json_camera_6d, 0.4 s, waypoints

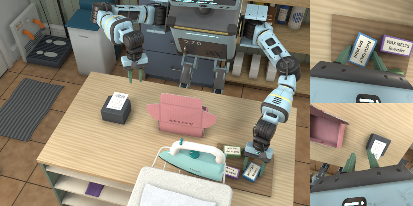R -89 -109 1630, 1 78 63, -96 17 -21, 34. L 427 293 1538, -12 89 44, -92 -27 29, 61. Base. Camera 1363, -4 -68 -73
{"right": {"position": [-0.089, -0.109, 1.630], "rotation": [0.270, 0.604, -0.750, -0.963, 0.174, -0.207], "gripper": 0.034}, "left": {"position": [0.427, 0.293, 1.538], "rotation": [-0.376, 0.372, -0.849, -0.918, -0.271, 0.288], "gripper": 0.061}, "base": [0.000, 0.000, 0.000]}

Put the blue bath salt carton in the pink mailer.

{"right": {"position": [-0.090, -0.109, 1.630], "rotation": [0.265, 0.603, -0.753, -0.964, 0.169, -0.204], "gripper": 0.034}, "left": {"position": [0.427, 0.292, 1.536], "rotation": [-0.376, 0.369, -0.850, -0.918, -0.273, 0.287], "gripper": 0.057}, "base": [0.000, 0.000, 0.000]}
